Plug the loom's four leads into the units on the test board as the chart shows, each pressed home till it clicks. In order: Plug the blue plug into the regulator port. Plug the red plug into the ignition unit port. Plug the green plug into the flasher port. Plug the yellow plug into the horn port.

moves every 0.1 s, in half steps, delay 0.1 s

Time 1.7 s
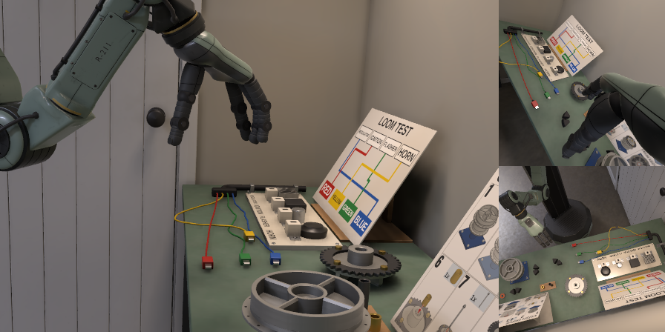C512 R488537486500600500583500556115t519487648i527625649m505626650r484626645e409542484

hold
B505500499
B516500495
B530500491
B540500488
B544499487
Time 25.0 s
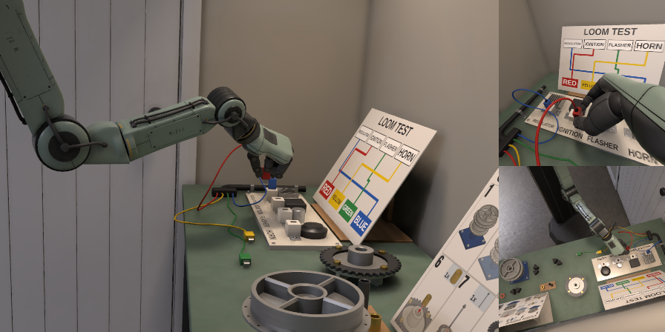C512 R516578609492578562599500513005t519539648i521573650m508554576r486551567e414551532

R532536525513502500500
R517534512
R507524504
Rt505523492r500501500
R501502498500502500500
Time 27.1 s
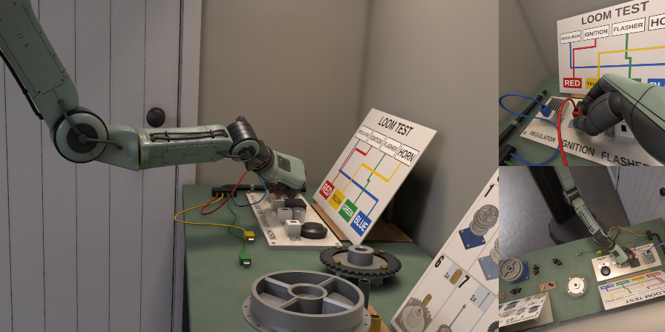C512 R524590616492570571599499512005t520539648i521573650m508554576r486552567e420548534

hold
R500506500
R499510502499496502500
R497514501
R497516501
R497518503
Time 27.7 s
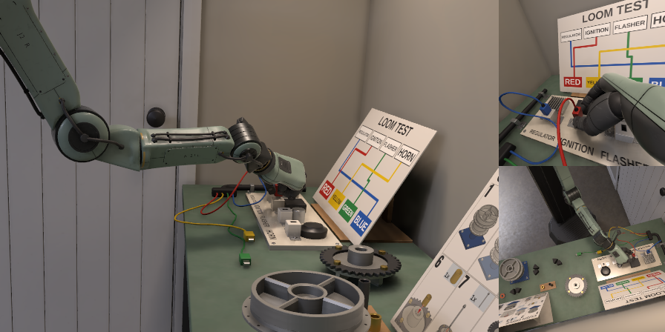C512 R524591616491570571599500513005t521539648i521573650m508554576r486552567e421548534

R494520505
R494522505t501523492
R494526505
R494530506
R496528507
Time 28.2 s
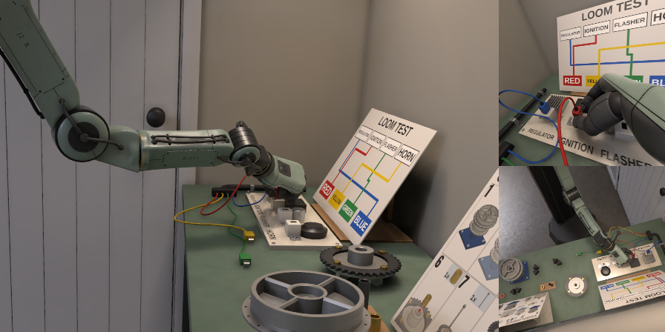C512 R524593616491570571599499513005t521539648i521573650m508554576r486552567e421547535

R496532507
R495536509
R503504503500500500500
hold
hold
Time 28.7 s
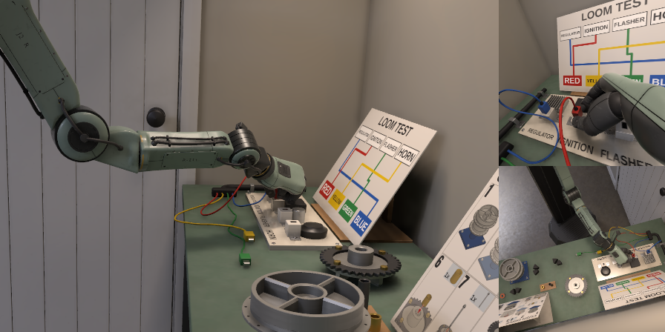C512 R524593616491569571599499513005t522539648i521572650m508554576r486552567e421548534

R501504504
hold
hold
R501502503
hold
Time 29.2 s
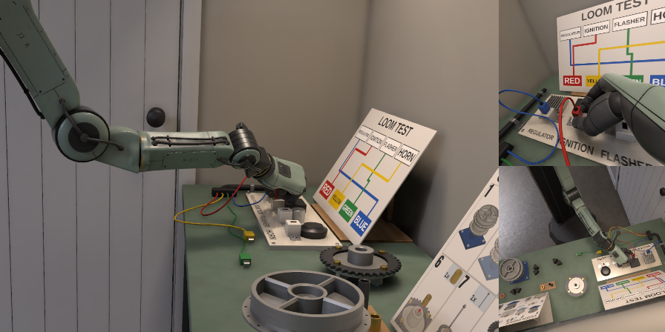C512 R524593616491570571599499513005t522538648i521572650m508554576r486552567e421548534

hold
hold
R500500500
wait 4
R501502503t501514496i502487496
R503504503498500499500t500501500i500499500
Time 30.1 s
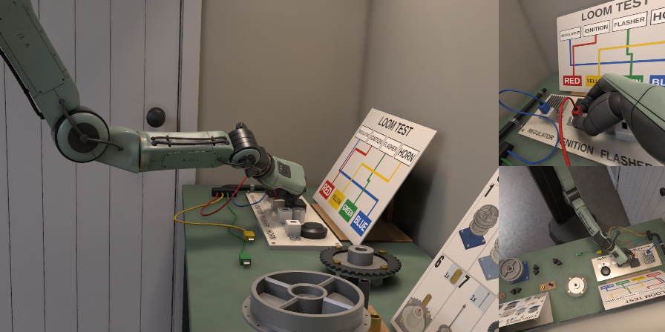C512 R524593616491570571599499513005t521538648i521572650m508554576r486552567e421548534

R503504503496500501500t500499500i500501500
hold
R501504504498500499500t500500499i500501500
R502500501498500499500i500501500
R501490490t500497500i499504500
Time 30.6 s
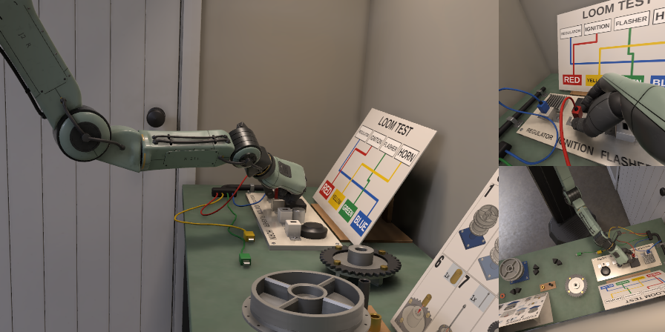C512 R524594616491571570599499513009t522535649i521574650m508554576r486552567e421547535

R503478478498500499500t500497500
R500470460496500499500
R496464446490500499500t499499500i500502500m500499505r500498504
R491466441478500497500r500499506
R489468440468498496500i500501500m500499509r500499506
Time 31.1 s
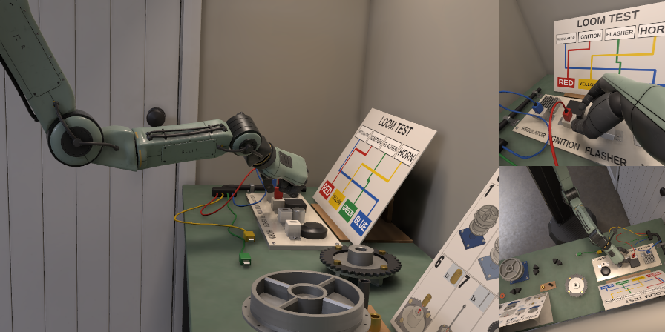C512 R524587606493576565599499513014t521532648i521578650m508553578r487551569e419549532

R488476440464498495500t499501500i500501500m500501506r500499507
R486482439462500494500m500501505
R483488440461500496500t499500500m500500503r500498505
R481490442461498496500m500500503
R479492441461498496500
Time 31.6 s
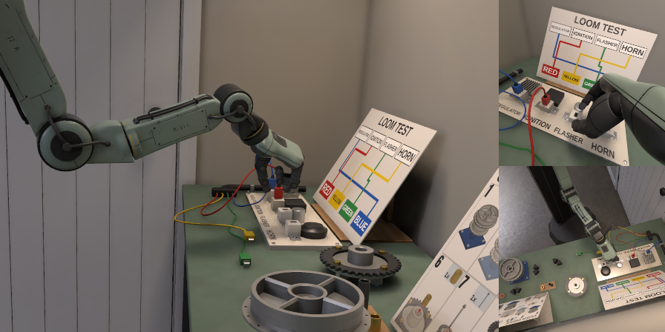C512 R520582588497593536599498513014t520533648i521580650m508553586r487549579e415551530

R481494442461498496500m500500502
R481496442461498496500m500500502
R479498441461498496500
R479500439461500496500
R481500442461500496500
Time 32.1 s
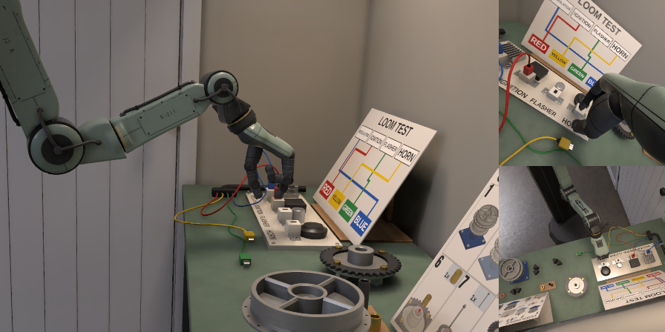C512 R515581569501600501599499515014t520533648i521580650m508553589r487548579e410553529

R481502442461498496500
R481502442460498494500
R479504439460500494500
R479506441461500496500
R481510442461498496500
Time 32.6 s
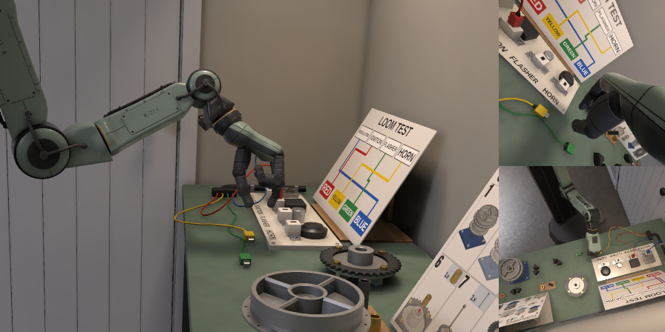C512 R509581551506594466599499515014t520533648i521580650m508553589r487548579e404555528

R481516442461498496500
R482524444462500494500
R483534448462500494500
R485542460470500497500
R489544474478500497500
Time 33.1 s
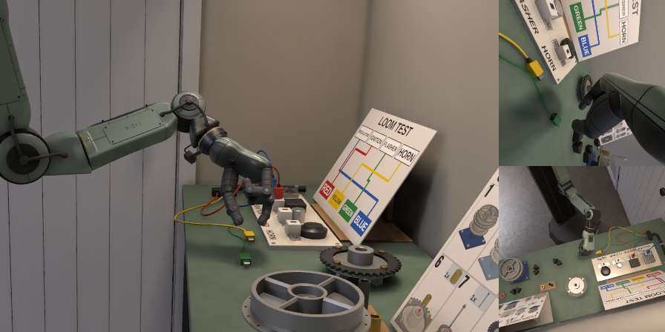C512 R505587534510576436599500516014t520533648i521580650m508553589r487548579e395557525

R494540486486500498500
R499530496
R501516498
hold
R500500500
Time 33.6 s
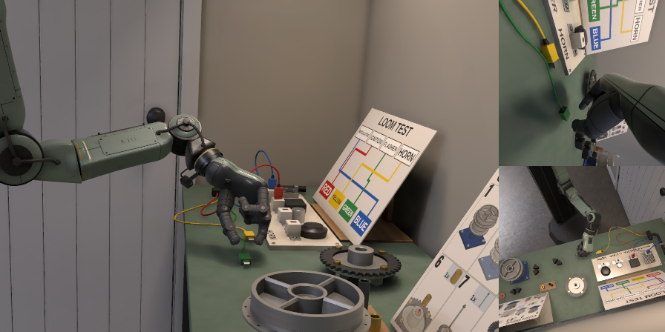C512 R504594531511570430599500516014t520533648i521580650m508553589r487548579e392558524

hold
hold
R498518499500502500500
R497532497500504500500
R499534497
R500526500
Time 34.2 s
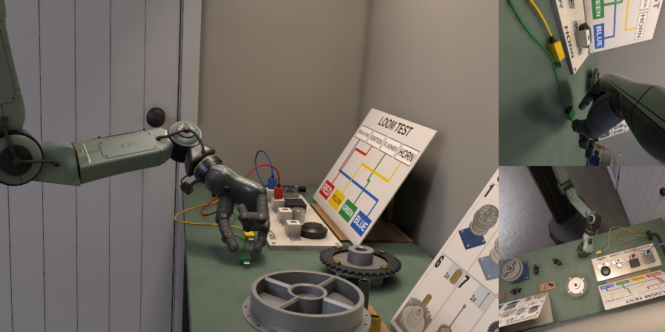C512 R503599531510570430599500514014t520533648i521580650m508553589r487548579e392558524

R500520500
R500514500
R500508500
hold
hold
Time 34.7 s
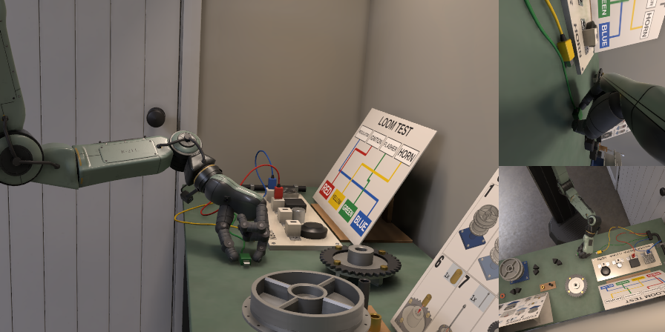C512 R503603531510570430599500514014t520533648i521580650m508553589r487548579e392558524

hold
Rt500503500i500496500
Rt500504500i500495500
Rt500504500i500495500
Rt500504500i501495500
Rt500504500i501495500
Rt500502499i501496499
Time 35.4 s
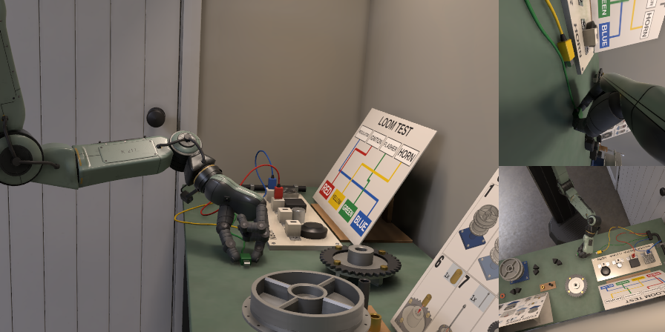C512 R503603531510570430599500514008t520536649i521575650m508553589r487548579e392558524

Rt501511497i502488496m500500497r500501498
Rt502520493i503480492m500499496r500500496
R499490502t502523492i503478491
R499474502503500499500t502524492m500500496r500500497
R500456506508500500500m500500496r500500497
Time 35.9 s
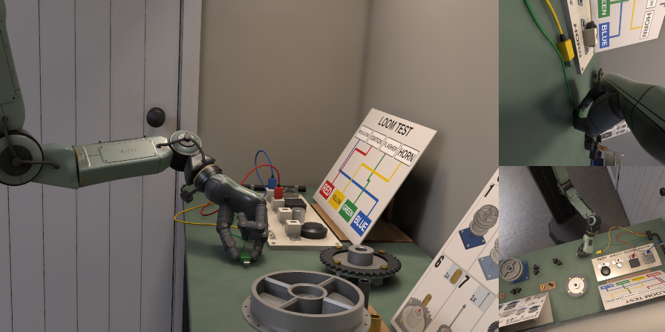C512 R503602531510570430599500514005t520538648i521572650m508552586r487548576e392558524

R499446510518500503500m500500496r500500497
R500442519526500504500t503523492m500500496r500501497
R502446526532500504500m500500496r500501497
R502452534536500505500
R502458540536502505500m500500497r500501497
